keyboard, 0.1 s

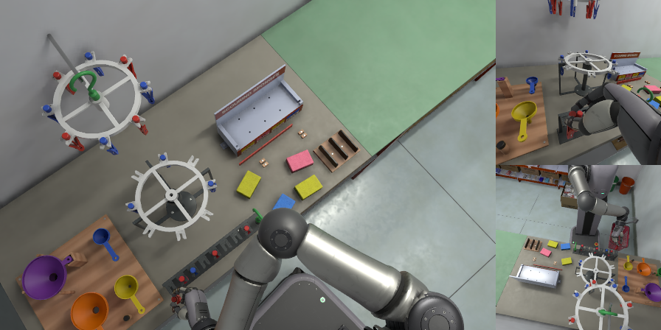R -171 942 -46, -67 74 7, 10 0 99, 3, tips 13 28 104, 14 51 105, 5 37 57, -8 35 51. Base. Camera 1092, 0 96 29, 100 0 0

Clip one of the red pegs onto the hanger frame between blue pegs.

> d1 r14 w8 e2 x3
